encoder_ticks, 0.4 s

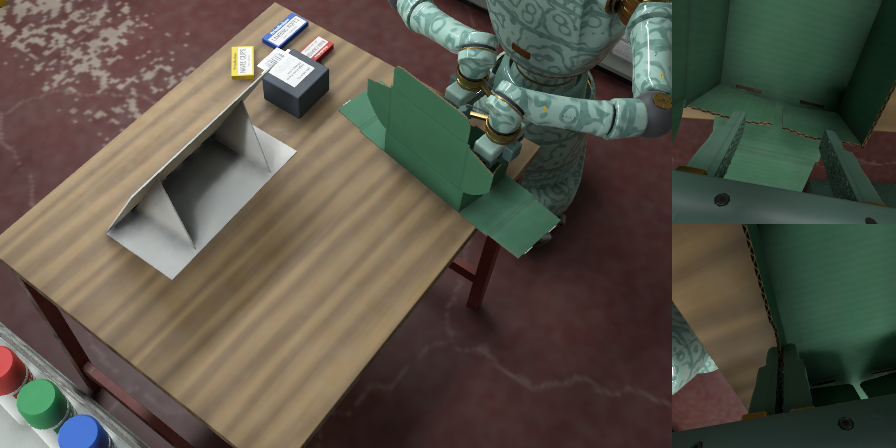R joints 93 -7 -72 77 120 -134 39, 507 90 70, 2 0 -100, 100 -2 2, 2. L joints 103 42 -80 91 129 -120 0, 581 235 88, -1 0 -100, -100 -1 1, 68. Torso joints 176. Base. Camera 1545 755 1459, -38 -39 -84, -72 69 1
3104,1971,1234,2923,3411,523,2494,2,3215,2528,1137,3084,3511,678,2049,68,176,0,0,2048

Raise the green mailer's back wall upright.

3095,1970,1234,2920,3397,527,2491,0,3205,2519,1141,3063,3496,684,2033,68,175,0,0,2048
